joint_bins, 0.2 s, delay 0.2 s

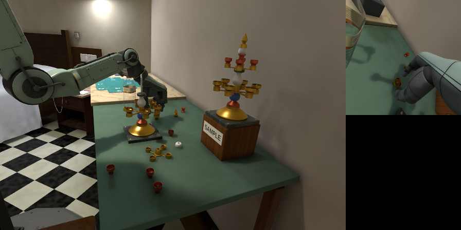R joints -46 7 98 -15 -71 8, 492 361 52, 10 -14 -99, 82 57 0, 30, tips 19 22 148, 20 90 150, 8 52 90, -13 49 79. Torso joints 584. Base. Camera 493 -496 366, 9 93 -37, 100 -8 5

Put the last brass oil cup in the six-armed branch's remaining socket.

128 128 120 127 135 130 45 128 130 128 128 126 128 128 128 128 128 128 128 128 128 128 128
